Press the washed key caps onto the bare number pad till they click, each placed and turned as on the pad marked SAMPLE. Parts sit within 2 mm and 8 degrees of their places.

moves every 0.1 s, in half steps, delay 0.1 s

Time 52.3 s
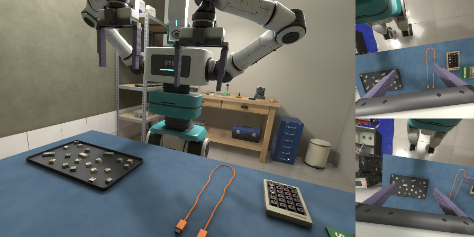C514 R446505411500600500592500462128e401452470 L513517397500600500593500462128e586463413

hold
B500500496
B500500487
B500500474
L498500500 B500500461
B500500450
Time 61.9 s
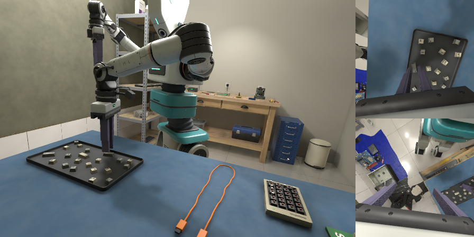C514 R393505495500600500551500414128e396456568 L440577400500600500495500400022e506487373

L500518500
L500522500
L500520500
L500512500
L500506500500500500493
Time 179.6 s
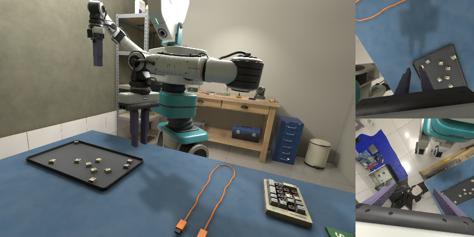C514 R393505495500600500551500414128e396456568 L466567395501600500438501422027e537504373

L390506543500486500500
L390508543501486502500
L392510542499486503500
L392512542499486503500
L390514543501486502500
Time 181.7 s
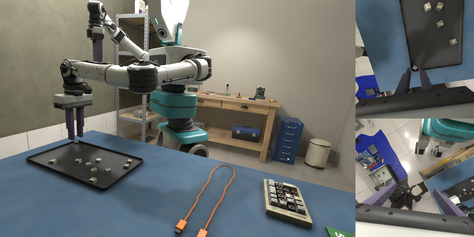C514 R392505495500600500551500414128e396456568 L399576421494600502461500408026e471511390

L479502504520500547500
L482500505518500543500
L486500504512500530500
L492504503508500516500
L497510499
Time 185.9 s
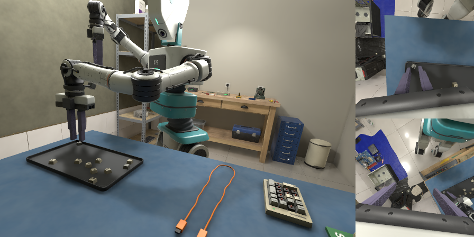C514 R393505495500600500551500414128e396456568 L404577417500600500599500483026e474517389

L506502525539520487500
L508502531548524486500
L509502525543522489500
L505502518532516494500
L504504510517508497500
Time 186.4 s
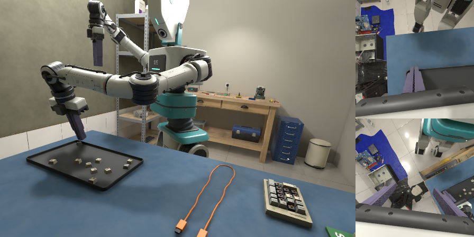C514 R393505495500600500551500414128e396456568 L406577423513594533594499465002e471520392

L500510504
L500510500
L499508498
L499504498
L500502500
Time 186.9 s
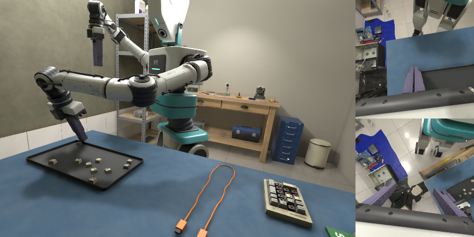C514 R393505495500600500551500414128e396456568 L406579424516591539592500462002e470521394

L499502498
L498502494
L496504490
L494504487
L495502489
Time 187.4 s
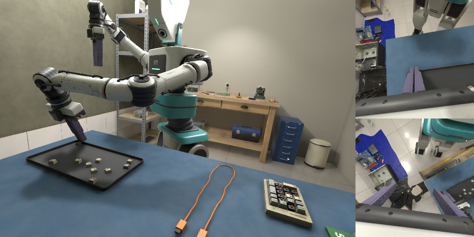C514 R393505495500600500551500414128e396456568 L406579423516591539592500462002e470521394

L496500490
hold
L500498500
L500490500
L500482500497498499524
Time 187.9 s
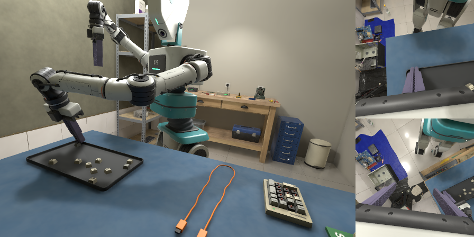C514 R393505495500600500551500414128e396456568 L405579421516591539592500462002e469521394

L497484495487490501500
L495492489475478502500e511484484
L493498481460464504500
L492500477450454508500
L494500480457458511500
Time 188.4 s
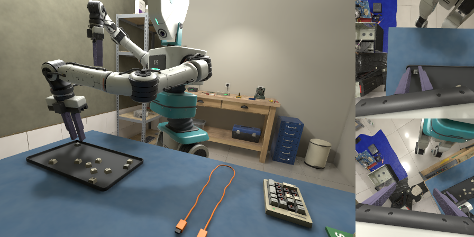C514 R393505495500600500551500414128e396456568 L404577418508598519598496482026e471517391

L494500487469468510500
L497500492483484506500
L499500498
hold
L500502500502500499500
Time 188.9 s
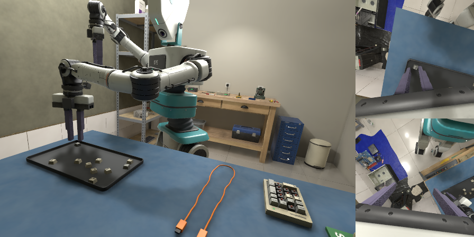C514 R393505495500600500551500414128e396456568 L403576415500600499600500502026e473516389

hold
hold
hold
L507504496500468500500
L510508494500442500500
L508506495500458500500
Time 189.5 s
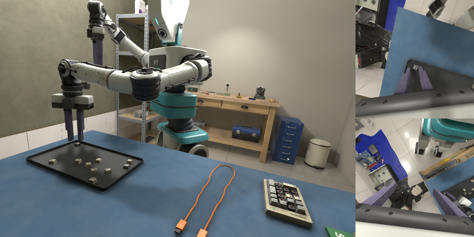C514 R393505495500600500551500414128e396456568 L403577415500600500599500511026e473517389

L503504498500484500500
L500506500
L500510500
L500512500
L500512500
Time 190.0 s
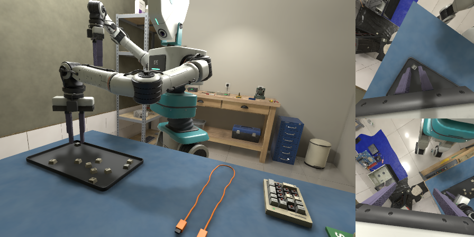C514 R393505495500600500551500414128e396456568 L404579415500600500595500531026e475519389

L500510500
L500506500500500500474
hold
hold
hold
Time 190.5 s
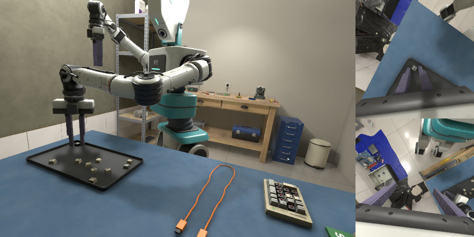C514 R393505495500600500551500414128e396456568 L404581414500600500595500531026e475520389

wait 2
L500498500
L500484500
L503470498500502500500
L522472491500506500500
L543482482500510500500e537486469
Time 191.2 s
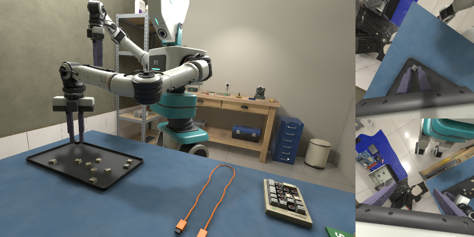C514 R393505495500600500551500414128e396456568 L405578414500600500595500530020e475518389

L569486471500518500500
L589486460502524499500
L603490456502526499500
L608490453501528497500
L611492451501530497500
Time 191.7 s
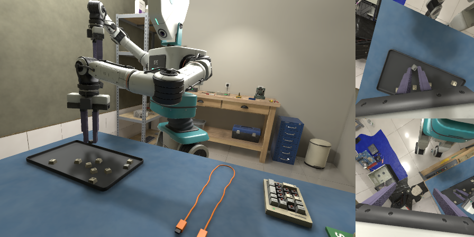C514 R393505495500600500551500414128e396456568 L424574406499600500599501513020e494516377

L611494451501530497500
L612496453501530497500
L614496452501530497500
L613496450501530497500
L611496451501528497500
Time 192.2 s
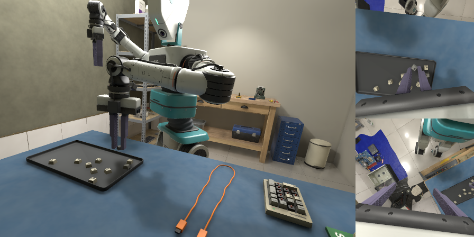C514 R393505495500600500551500414128e396456568 L455572393499600500599501484020e527511372

L609498452500528500500
L609498452500530500500
L611498451499530498500
L612498453499528498500
L610500454502530499500e587454566
